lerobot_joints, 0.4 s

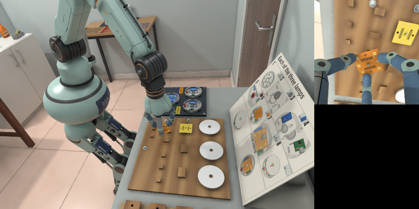R joints 30 32 99 6 42 -16, 424 -258 85, -1 0 -100, 95 -31 -1, 44, tips 0 -30 146, 27 15 147, -25 15 147. Torso joints 264. Base. Camera 596 -784 617, -25 75 -61, 97 20 -14
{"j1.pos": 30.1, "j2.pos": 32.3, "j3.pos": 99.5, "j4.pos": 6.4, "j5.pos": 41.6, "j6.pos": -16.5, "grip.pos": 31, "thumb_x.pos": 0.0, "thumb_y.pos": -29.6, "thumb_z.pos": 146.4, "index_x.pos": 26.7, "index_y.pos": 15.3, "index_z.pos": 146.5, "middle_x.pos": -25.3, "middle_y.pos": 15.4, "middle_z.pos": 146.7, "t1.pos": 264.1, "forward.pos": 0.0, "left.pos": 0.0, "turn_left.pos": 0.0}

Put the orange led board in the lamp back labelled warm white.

{"j1.pos": 23.7, "j2.pos": 28.9, "j3.pos": 101.4, "j4.pos": 4.9, "j5.pos": 42.4, "j6.pos": -20.3, "grip.pos": 21, "thumb_x.pos": 0.0, "thumb_y.pos": -13.7, "thumb_z.pos": 140.4, "index_x.pos": 7.1, "index_y.pos": 4.3, "index_z.pos": 138.0, "middle_x.pos": -6.1, "middle_y.pos": 3.7, "middle_z.pos": 138.2, "t1.pos": 264.1, "forward.pos": 0.1, "left.pos": -0.2, "turn_left.pos": 0.0}
